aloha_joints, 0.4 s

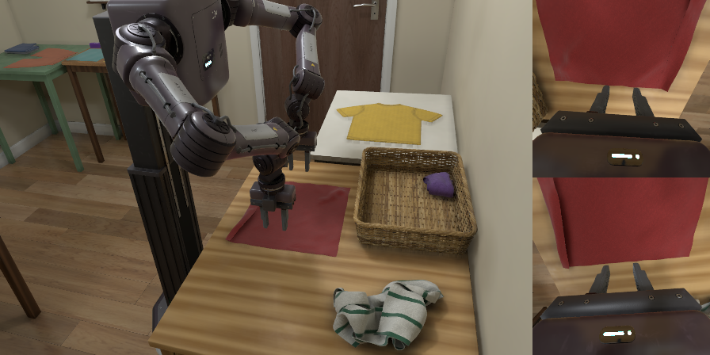R joints 68 41 -108 113 -65 -28 67, 317 -141 77, 0 0 -100, 100 2 0, 42. L joints 66 45 -107 115 -65 -30 67, 311 155 79, 0 0 -100, -100 -3 0, 42. Torso joints 824. Base. Camera 620 -1000 820, -29 79 -54, 95 30 -8
[1.149, 0.791, -1.860, 2.013, -1.132, -0.517, 1.176, 0.38, 1.184, 0.723, -1.892, 1.980, -1.130, -0.492, 1.172, 0.38, 0.824, 0.000, 0.000, 0.000]

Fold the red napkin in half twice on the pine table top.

[1.102, 0.759, -1.916, 1.905, -1.009, -0.533, 1.079, 0.38, 1.117, 0.692, -1.920, 1.872, -1.029, -0.517, 1.077, 0.38, 0.823, 0.000, 0.000, 0.000]
